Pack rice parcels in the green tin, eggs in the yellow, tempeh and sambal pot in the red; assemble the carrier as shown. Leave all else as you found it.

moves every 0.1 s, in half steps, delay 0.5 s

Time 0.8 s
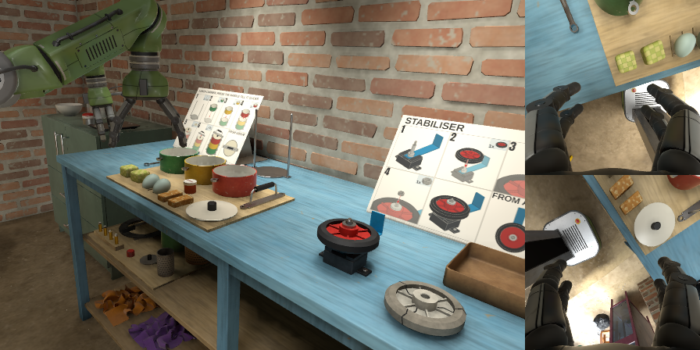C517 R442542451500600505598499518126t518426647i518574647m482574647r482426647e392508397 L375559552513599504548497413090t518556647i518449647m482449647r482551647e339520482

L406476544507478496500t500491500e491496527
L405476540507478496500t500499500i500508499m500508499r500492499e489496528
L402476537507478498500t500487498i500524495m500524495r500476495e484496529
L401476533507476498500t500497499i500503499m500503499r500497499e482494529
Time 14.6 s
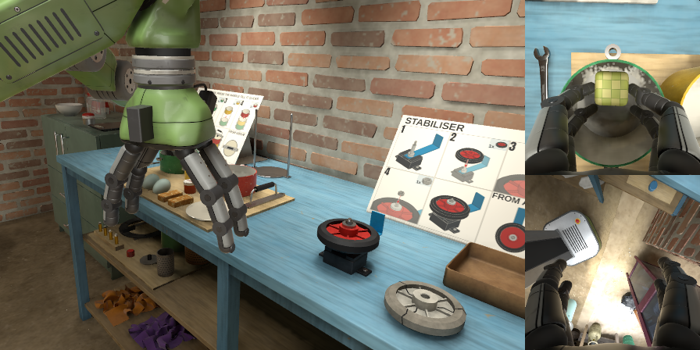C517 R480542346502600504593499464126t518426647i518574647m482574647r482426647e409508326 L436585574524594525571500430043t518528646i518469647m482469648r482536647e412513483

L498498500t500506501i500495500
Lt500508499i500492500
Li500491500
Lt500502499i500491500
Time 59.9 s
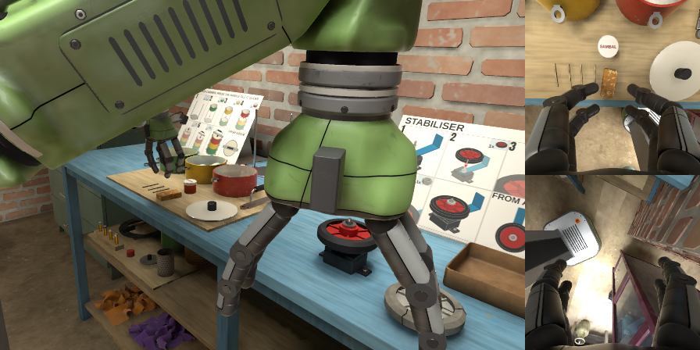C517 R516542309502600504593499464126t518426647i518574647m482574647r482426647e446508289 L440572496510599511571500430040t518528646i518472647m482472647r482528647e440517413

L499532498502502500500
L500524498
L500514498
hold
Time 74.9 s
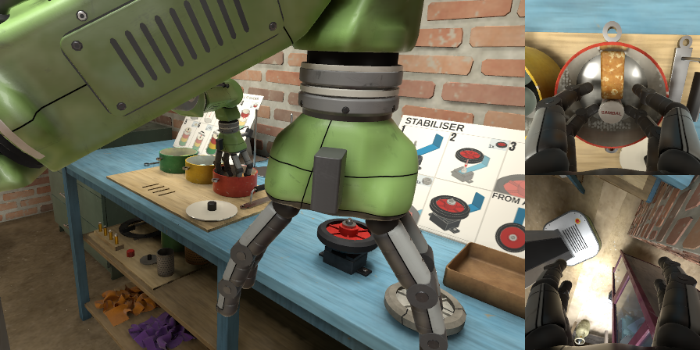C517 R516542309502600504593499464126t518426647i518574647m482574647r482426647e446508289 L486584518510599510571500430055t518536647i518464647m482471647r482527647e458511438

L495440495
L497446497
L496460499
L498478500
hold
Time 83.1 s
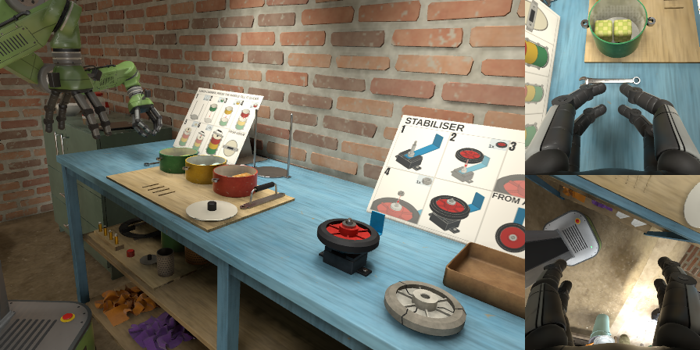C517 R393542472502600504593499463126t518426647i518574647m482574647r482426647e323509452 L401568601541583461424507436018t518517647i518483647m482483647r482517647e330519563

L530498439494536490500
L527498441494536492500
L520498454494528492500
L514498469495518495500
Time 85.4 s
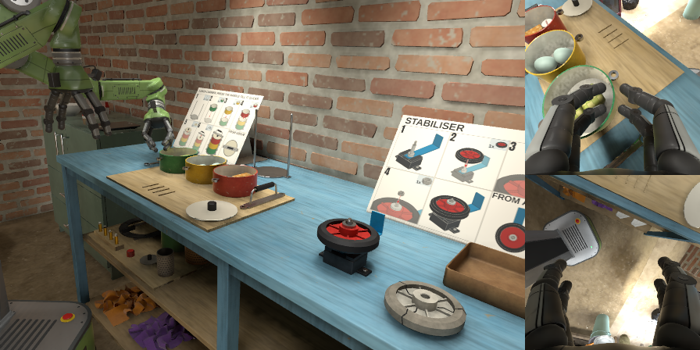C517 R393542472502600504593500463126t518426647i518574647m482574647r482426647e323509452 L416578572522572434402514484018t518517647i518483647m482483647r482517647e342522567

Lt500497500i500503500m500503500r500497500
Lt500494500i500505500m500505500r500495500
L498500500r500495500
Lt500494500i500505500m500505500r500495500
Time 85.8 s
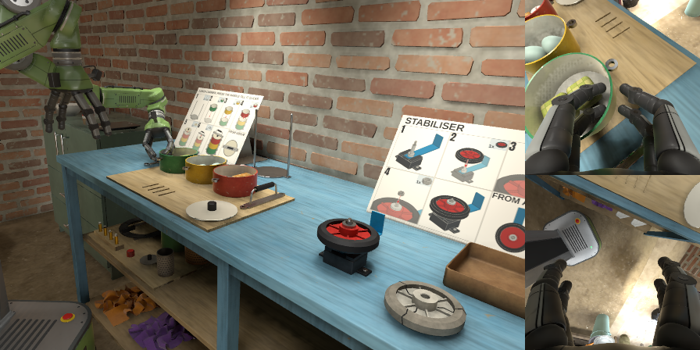C517 R393542472502600504593499463126t518426647i518574647m482574647r482426647e323509452 L416583572522572435403515483018t518517647i518483647m482483647r482517647e342524567

Lt500494500i500505500m500505500r500495500
Lt500494500i500505500m500506500r500495500
Lt500495500i500505500m500506500r500495500
Lt500499500i500501500m500506500r500495500
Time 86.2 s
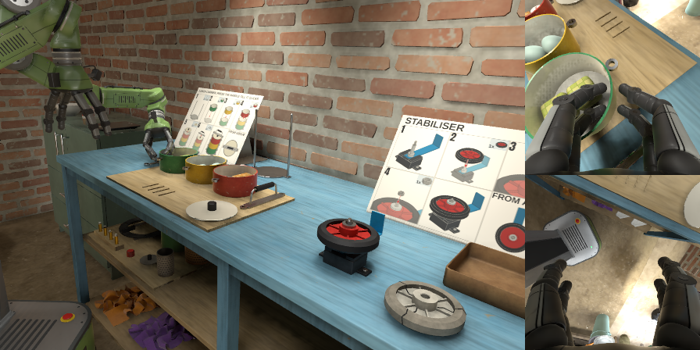C517 R393542472502600504593499463126t518426647i518574647m482574647r482426647e323509452 L416583572522572435403515483010t518512647i518487647m482486647r482513647e341524567

Lt500493497i500510496m500509496r500490496
Lt500480488i500529483m500527484r500473483
Lt500470479i500543468m500540469r500459468
Lt500468476i500546462m500543464r500456462
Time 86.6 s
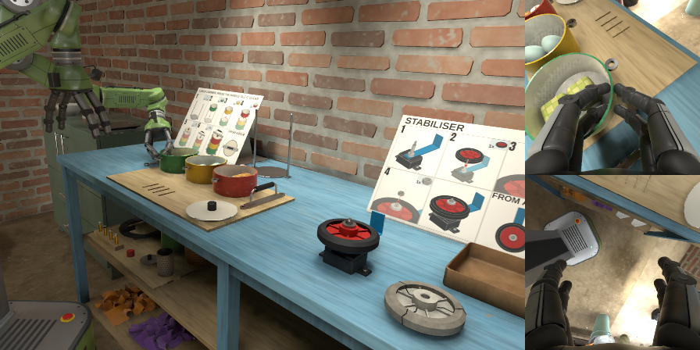C517 R393542472502600504593499463126t518426647i518574647m482574647r482426647e323509452 L416583572522573435403515484001t518507647i518490647m482490647r482509647e341524567

Lt500474482i500540471m500537473r500463472
Lt500478487i500535477m500532479r500468479
L498496500
L499482498
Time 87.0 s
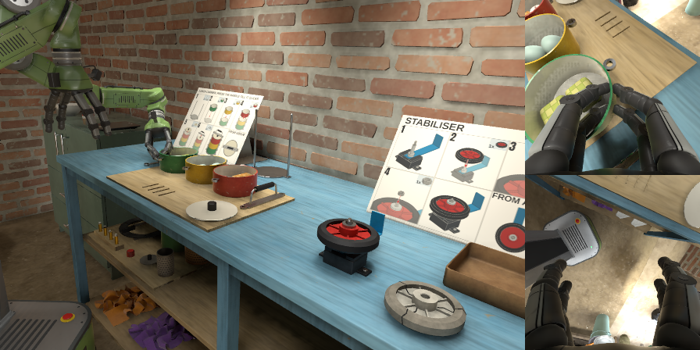C517 R393542472502600504593500463126t518426647i518574647m482574647r482426647e323509452 L416583572522573435402515484000t518504646i518492646m482493646r482506646e341524567

L499464498502498500500
L499444498t500475484i500539472m500535475r500463474
L499428498t500472481i500543467m500539470r500460469
L507418496499494498500t500470478i500546462m500542465r500457464
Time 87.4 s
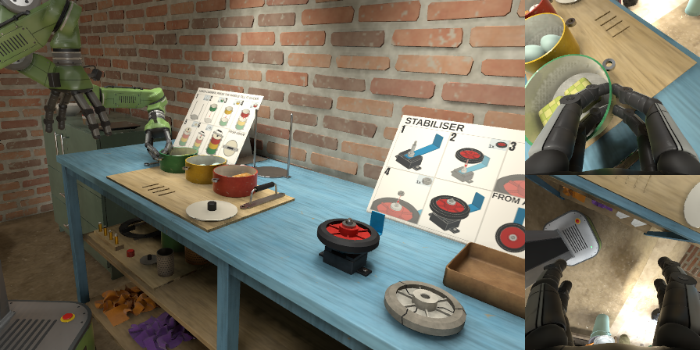C517 R393542472502600504593499463126t518426647i518574647m482574647r482426647e323509452 L416583572522573435402514483000t518504646i518491646m482493646r482506646e341524567

L518418492499486498500m500542466
L530428489499476498500
L536442487500468498500i500545464
L539452485500466498500
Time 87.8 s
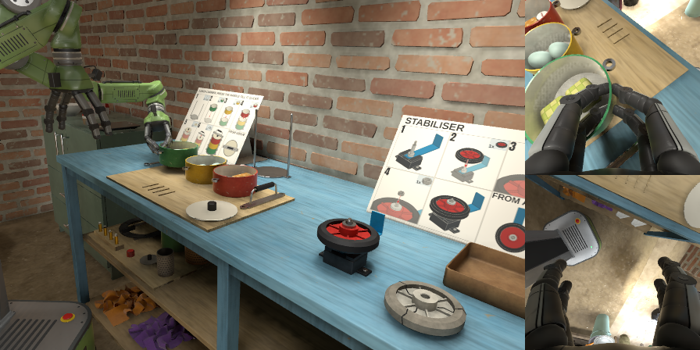C517 R393542472502600504593500463126t518426647i518574647m482574647r482426647e323509452 L416573572522574436403514483000t518503646i518491646m482493646r482506646e340521566

L539456485499466498500
L539458485499464498500
L539458485501464496500
L539460485501466496500
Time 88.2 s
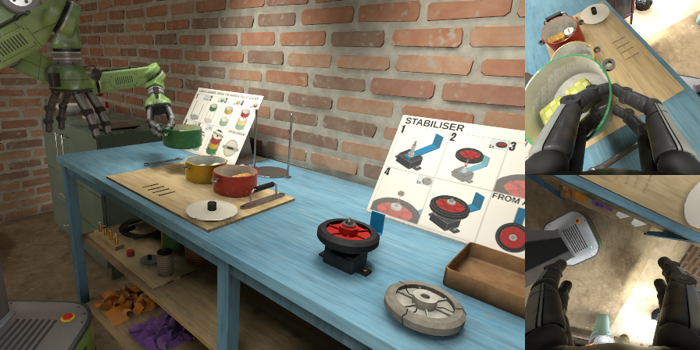C517 R393542472502600504593500463126t518426647i518574647m482574647r482426647e323509452 L423558569534574442408514464000t518503645i518491646m482494646r482506646e338517563

L541458486501466496500e495506486
L541460484500464498500
L539460483500464498500
L535462486500470498500
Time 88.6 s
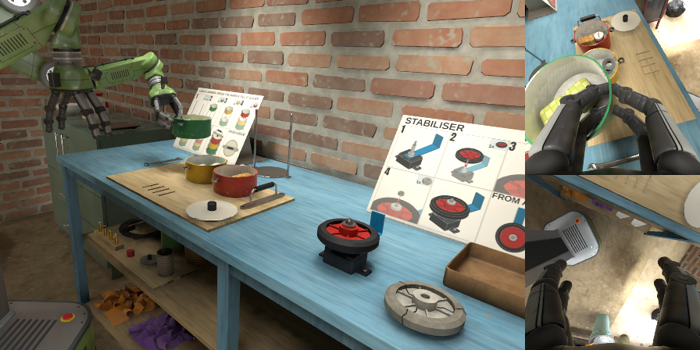C517 R393542472502600504593500463126t518426647i518574647m482574647r482426647e323509452 L431550567547573451419514444000t518503645i518491646m482494646r482506646e336517560

L528468488501476496500t500471480i500545463
L514480493501486496500
hold
hold
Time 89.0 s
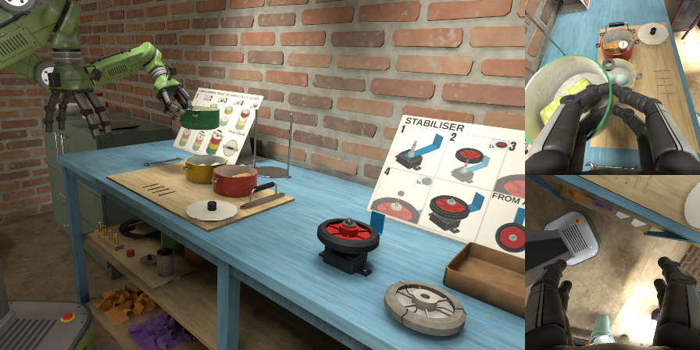C517 R393542472502600504593500463126t518426647i518574647m482574647r482426647e323509452 L441542564558573464436514425000t518503645i518491646m482494646r482506646e336517557

L498498500502500499500
hold
L498496500 B504498500
B514494500
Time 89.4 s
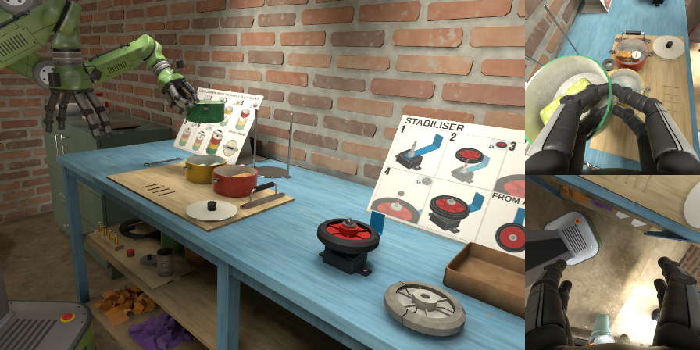C517 R393542472502600504593500463126t518426647i518574647m482574647r482426647e323509452 L445539563562573471445515418000t519503645i518491646m482494646r482506646e336516556

B527487500
B538482500
B545479500
B544480499
B537483499
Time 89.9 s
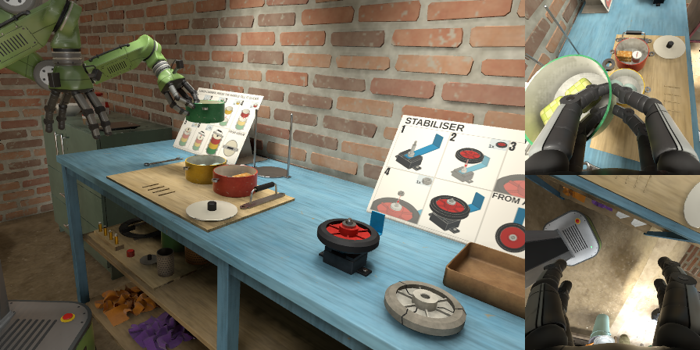C517 R395542471503600504593499463126t518426647i518574647m482574647r482426647e325509451 L446538562563572471445515418000t519503645i518491646m482494646r482506646e339516555

B524488500
hold
hold
hold
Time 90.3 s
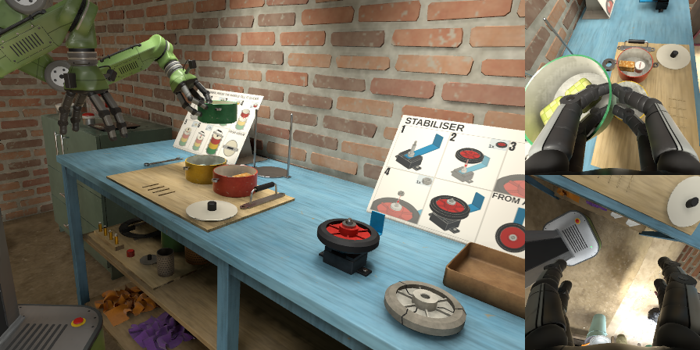C517 R414543462502600504593500463126t518426647i518574647m482574647r482426647e343509443 L466539553562573471445515418000t519503645i518491646m482494646r482506646e356516548

hold
hold
hold
Lt499472480i501545462m501542466r501457464
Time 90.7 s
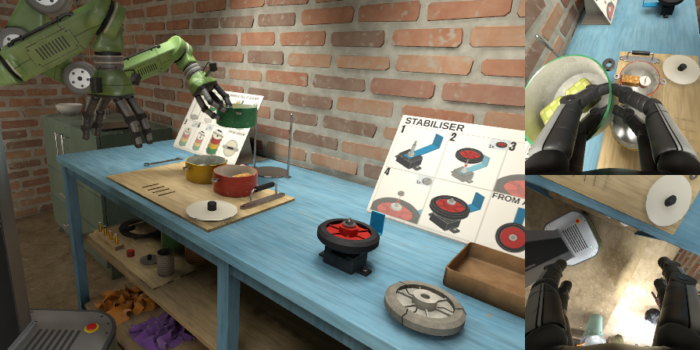C517 R419542459502600504593500463126t518426647i518574647m482574647r482426647e348509440 L471539550562573471445515418000t519503645i518491646m482494646r482506646e362516544

hold
hold
hold
L500498500500498498500
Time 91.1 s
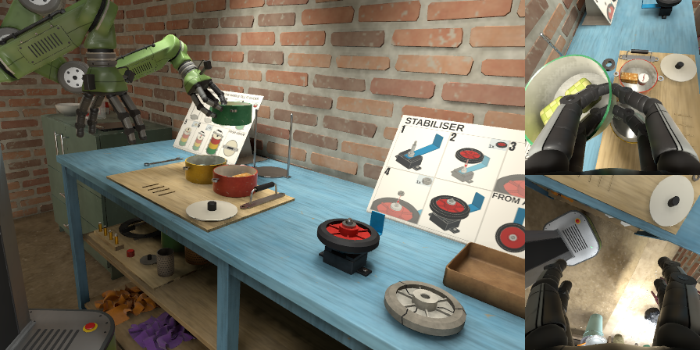C517 R419542460502600504593500463126t518426647i518574647m482574647r482426647e349509441 L471539551562573471445515418000t519503645i518491646m482494646r482506646e362516545

L518504494500486500500
L535510486502472500500
L541510484502466499500
L539510483501464496500
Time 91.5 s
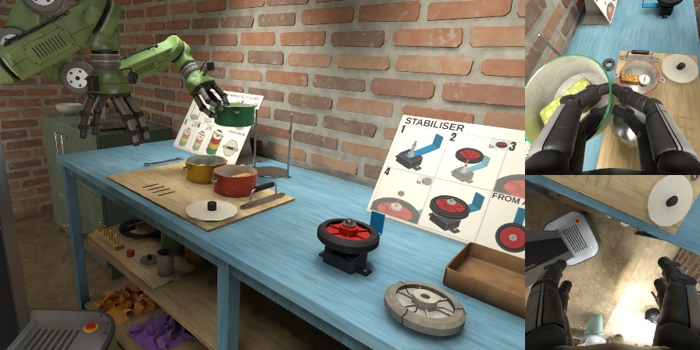C517 R419542460502600504593499463126t518426647i518574647m482574647r482426647e349509440 L471538551563573471445515418000t518503645i518492646m482494646r482506646e362516545

L539508485501464496500
L539508485502464499500
L541508486502462499500
L543510484500462498500
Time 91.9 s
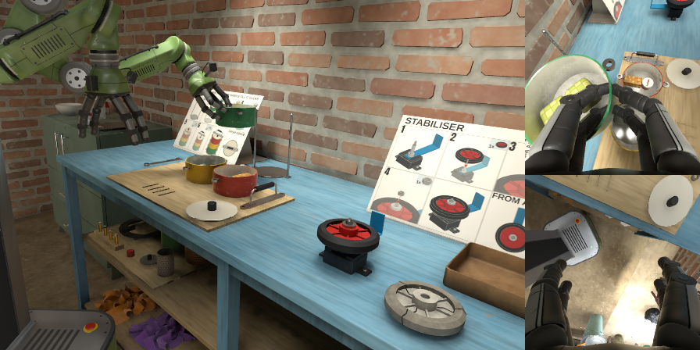C517 R419542460502600504593500463126t518426647i518574647m482574647r482426647e349509441 L477541549566573482459515410000t518503645i518492646m482494646r482506646e364517543

L543512484500464498500
L543510486503464497500
L545506493503466497500
L549502502500468498500
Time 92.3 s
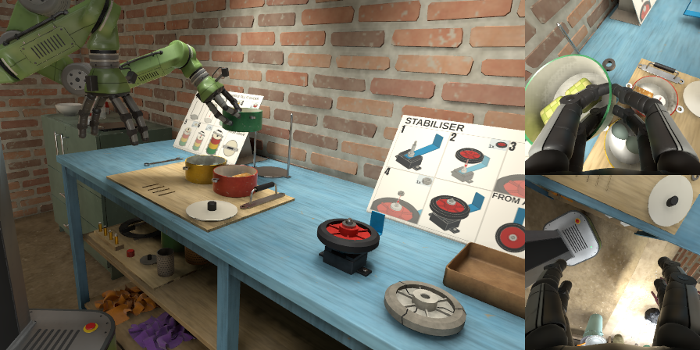C517 R419542460502600504593499463126t518426647i518574647m482574647r482426647e349509441 L486543547568573500484515402000t518503645i518492646m482494646r482506646e369517541

L549496517500476498500
L544492530502486499500
L529490530
L516490525
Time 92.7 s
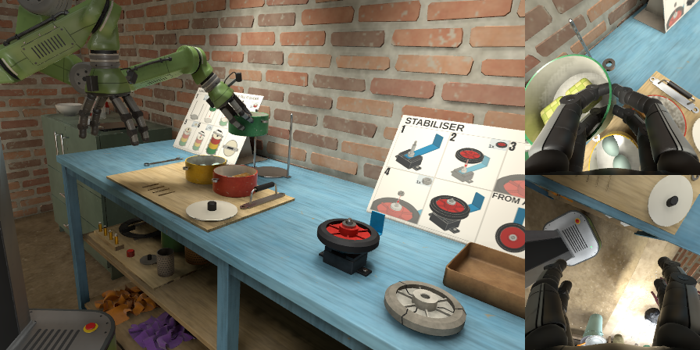C517 R419542460502600504593499463126t518426647i518574647m482574647r482426647e349509441 L495546545567572516507515401000t518503645i518492646m482494646r482506646e379515537

L505492514t500472481i501546461m501542466r501457464
hold
L498496500
hold
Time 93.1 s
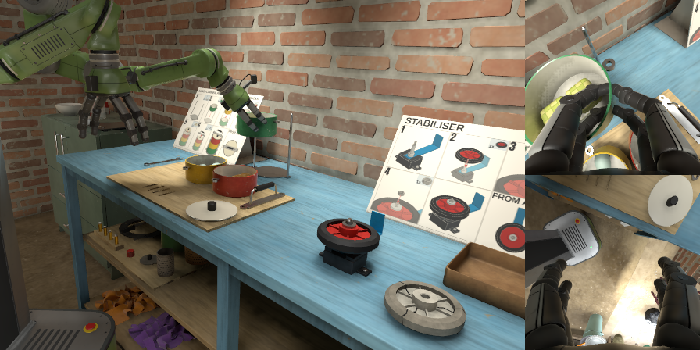C517 R419542460502600504593500463126t518426647i518574647m482574647r482426647e349509440 L506546550565572525521515403000t518503645i518492646m482494646r482506646e389512537

L500494502
L507480512502506500500
L516464525501510502500
L524462535501510502500
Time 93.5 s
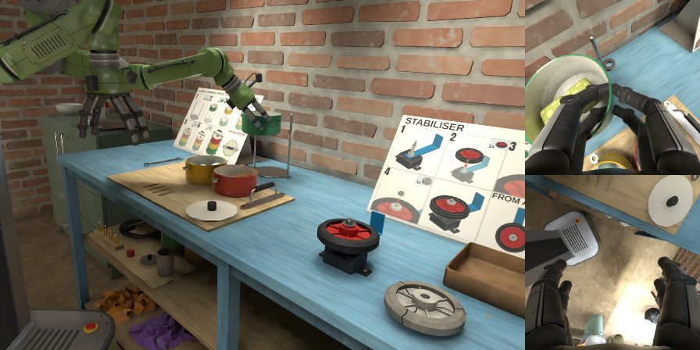C517 R419542460502600504593499463126t518426647i518574647m482574647r482426647e348509440 L507545552565572525521515403000t518503645i518492646m482494646r482506646e390511538

L527474540501508502500
L526488536502506500500
L522500528
L511512515
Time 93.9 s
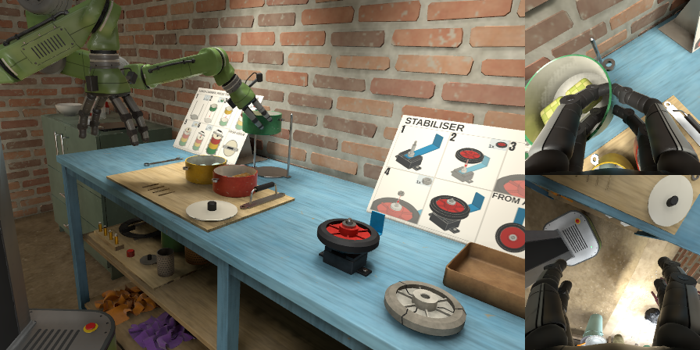C517 R419542460502600504593500463126t518426647i518574647m482574647r482426647e349509440 L509543553565572524519515403000t518503645i518492646m482494646r482506646e392509539

L501518504
L496520499
L495518497
L496508499
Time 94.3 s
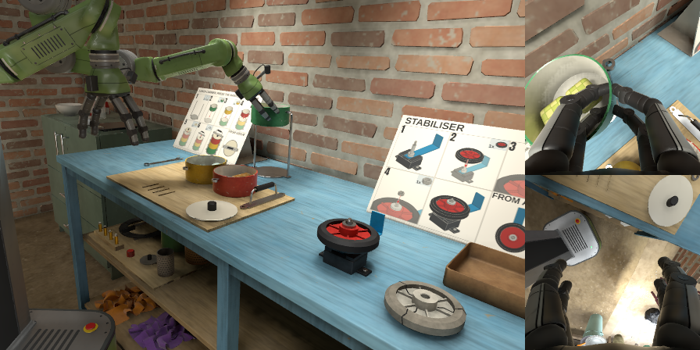C517 R419542460502600504593499463126t518426647i518574647m482574647r482426647e348509440 L515540561565573520513515402000t518503645i518492646m482494646r482506646e398505543

L496502499
hold
hold
Lt499473482i501546460m501541466r501457463
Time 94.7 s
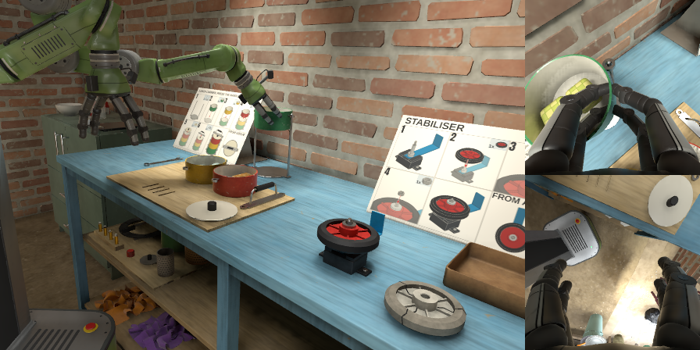C517 R419542460502600504593499463126t518426647i518574647m482574647r482426647e348509440 L516544562565573520513515402000t518503645i518492646m482494646r482506646e398507543

hold
hold
L496494499
hold
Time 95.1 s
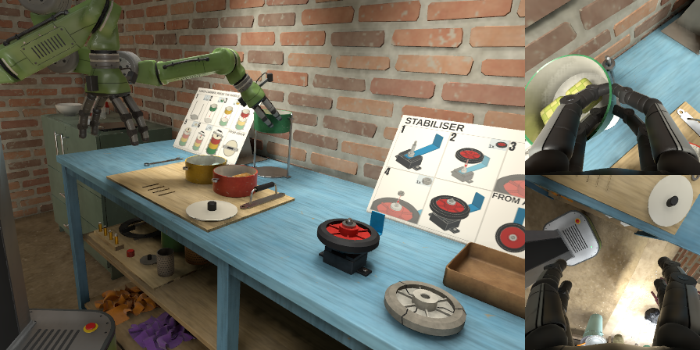C517 R419542460502600504593500463126t518426647i518574647m482574647r482426647e348509440 L516545562566573520513515402000t518503645i518492646m482494646r482506646e398507543

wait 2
L496526499
L496556499
L497574497
L498570500
L496572499
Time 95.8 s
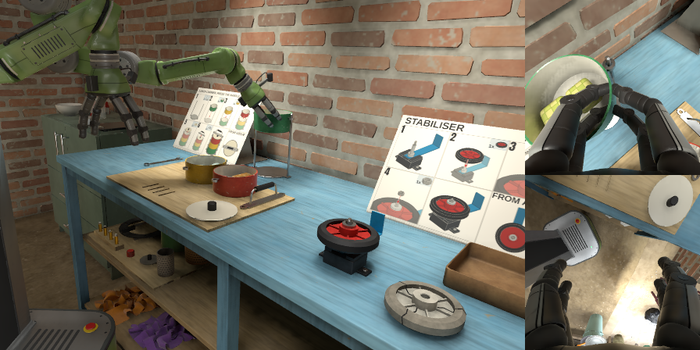C517 R419542460502600504593500463126t518426647i518574647m482574647r482426647e348509440 L516545562566573520513515402000t518504645i518492646m482494646r482506646e398507543

L496572499502500499500
L496574499
L496570499
L496558499
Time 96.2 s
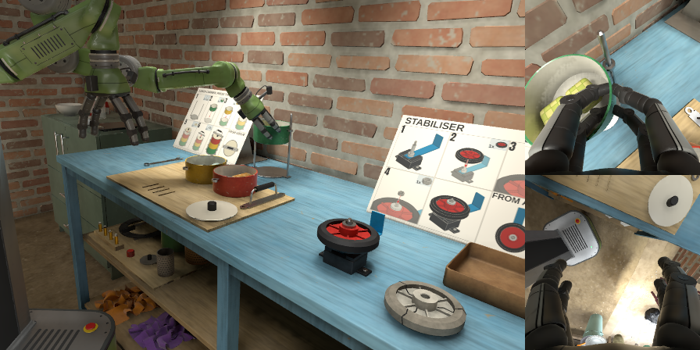C517 R419542460502600504593499463126t518426647i518574647m482574647r482426647e348509440 L516559562565573520513515402000t518504645i518492646m482494646r482506646e398511543

L496544499
L496530499
L496520499
L496508499
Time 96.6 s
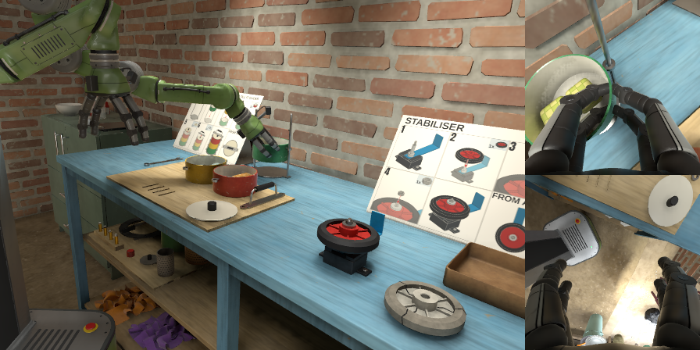C517 R419542460502600504593499463126t518426647i518574647m482574647r482426647e348509440 L516578562565573521513516402000t518504645i518492646m482494646r482506646e399515543

hold
hold
hold
L498500500500500500500t500485492i501528484m501524486r501475485
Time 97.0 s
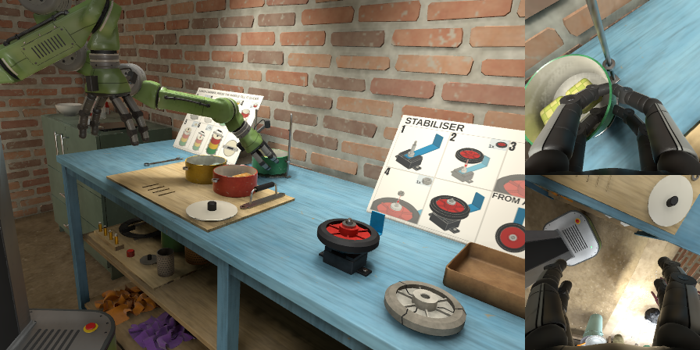C517 R419542460502600504593499463126t518426647i518574647m482574647r482426647e348509440 L516584562566573520513516402000t518504645i518492646m482494646r482506646e401516543

Lt500501500i500501500m500501500r500499500
Li500499500m500499500r500501500
Lt500501500i500499500m500499500r500501500
Lt500501499i500499499m500499499r500501499
Lt500502499i500499499m500498499r500502499
Lt500510500i500492500m500492500r500509500
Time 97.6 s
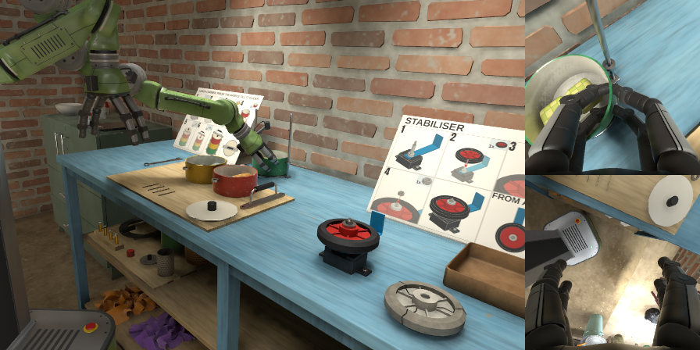C517 R419542460502600504593499463126t518426647i518574647m482574647r482426647e348509440 L516584562566573520513515402000t518505646i518491647m482492647r482507646e401516544

Lt500510501i500491500m500490500r500510501
Li500493500m500490500r500507501
Li500499500m500493500
L498482500m500500501
L498458500
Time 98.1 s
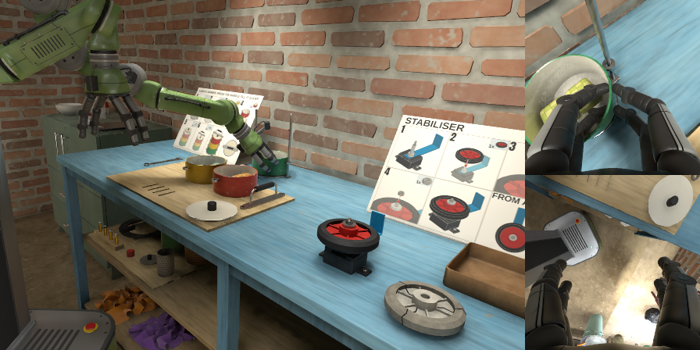C517 R419542460502600504593500463126t518426647i518574647m482574647r482426647e349509440 L516584562566573520513516402005t518509645i518487646m482489646r482510646e401516543

L497438497m500503500
L494430492i500501500m500502500
L478432480500502500500
L457438460500506500500
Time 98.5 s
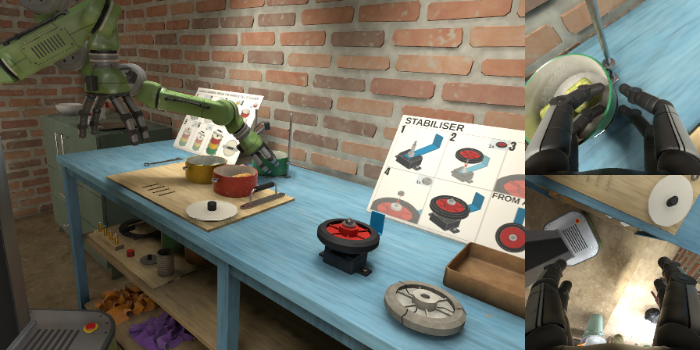C517 R419542460502600504593500463126t518426647i518574647m482574647r482426647e349509440 L516583562566573520513516402019t518517646i518482646m482480646r482517646e400516543

L439454456500514500500
L434474467500526500500
L436492484500534502500
L442500493500538502500
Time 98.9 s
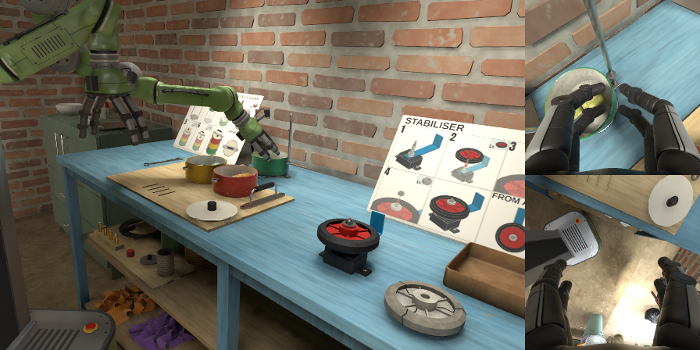C517 R419542460502600504593500463126t518426647i518574647m482574647r482426647e349509440 L513568559566572520512516402018t518517646i518483646m482482647r482517646e396515542

L445502496500538500500
L445504496498540500500
L445504496498540500500
L445504496500538500500
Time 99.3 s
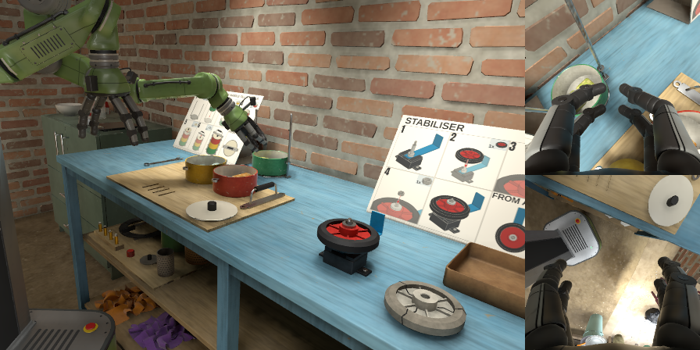C517 R419542460502600504593500463126t518426647i518574647m482574647r482426647e349509441 L499564553568573507493516402017t518517646i518483646m482483647r482517646e381519542

L445504496500538500500
L445504496500540502500
L445504498498540501500
L445504498498540500500
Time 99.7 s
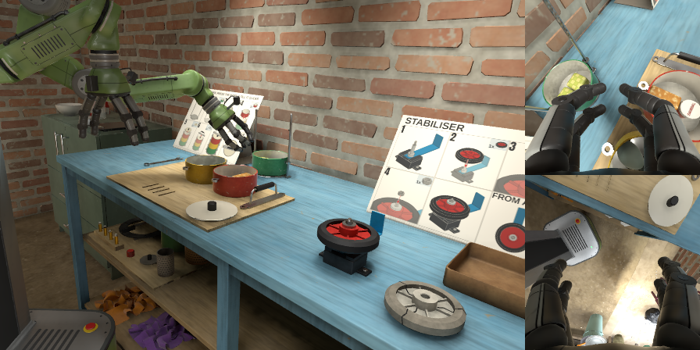C517 R419542460502600504593500463126t518426647i518574647m482574647r482426647e349509441 L489564552568572489469516406017t518517646i518483646m482483647r482517646e371521544

L445504496500538500500
L447504497500538502500
L445504496500540502500
L447504497500540502500
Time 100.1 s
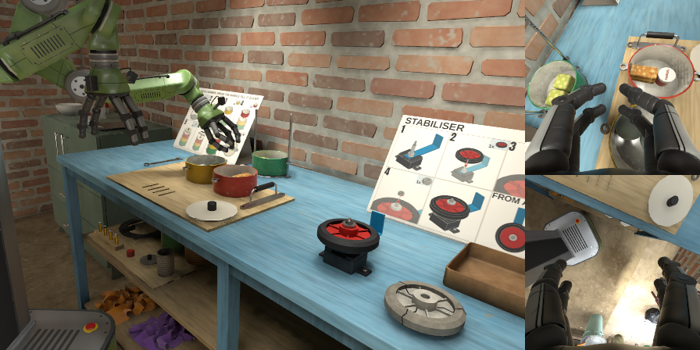C517 R419542460502600504593500463126t518426647i518574647m482574647r482426647e349509441 L478565550562573471444516419017t518517646i518483646m482483647r482517646e365522545

L448504495500538502500
L446504494498538501500
L445504496498540501500
L445504496500540500500
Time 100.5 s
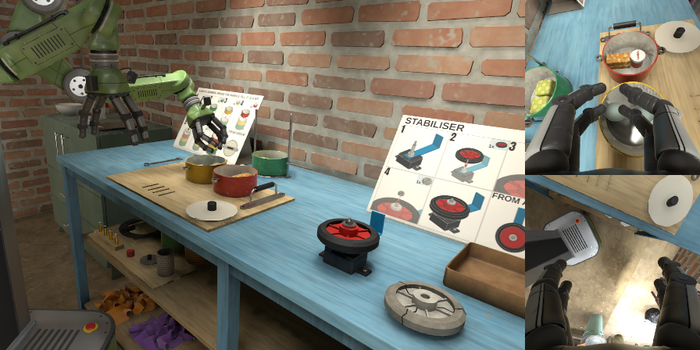C517 R419542460502600504593500463126t518426647i518574647m482574647r482426647e349509441 L465566549550573453421516440017t518517646i518483646m482483647r482517646e363522546

L450504495500538500500
L454504494500534502500
L466502497500524502500
L482500499500512502500
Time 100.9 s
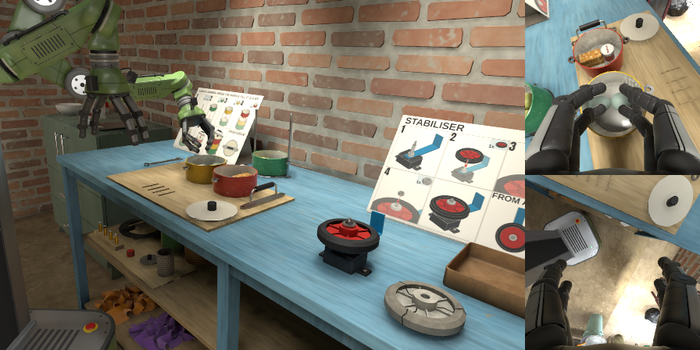C517 R419542460502600504593500463126t518426647i518574647m482574647r482426647e349509441 L454567548537573442409515461017t518517646i518483646m482483647r482517646e363521548

L494500499
hold
hold
hold
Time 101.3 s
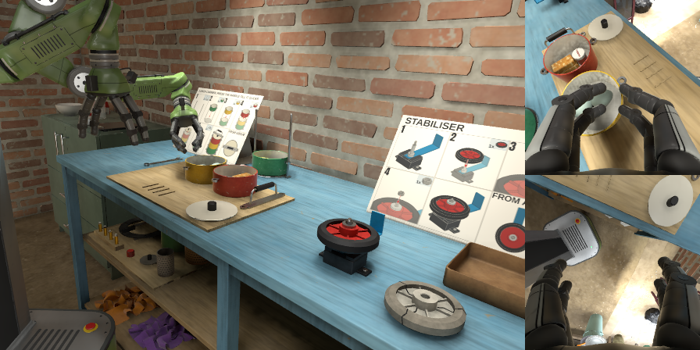C517 R419542460502600504593500463126t518426647i518574647m482574647r482426647e349509441 L445568547523573436403515483017t518517646i518483646m482483647r482517646e364519549

hold
L498500500
hold
hold
